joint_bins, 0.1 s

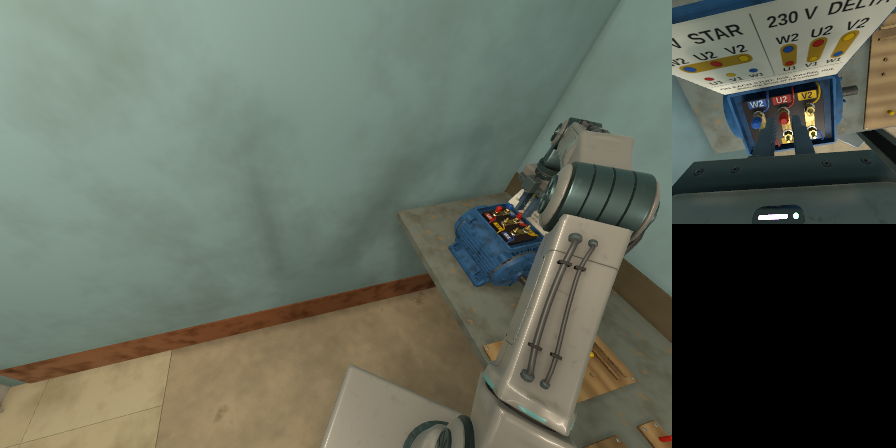R joints 5 48 -9 58 6 75 46, 704 -107 237, 0 -1 -100, -86 -52 0, 20. Torso joints 546. Base. Camera -2 181 750, 64 26 -73, 38 -92 0

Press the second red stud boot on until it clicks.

128 128 128 128 128 128 128 47 128 128 128 128
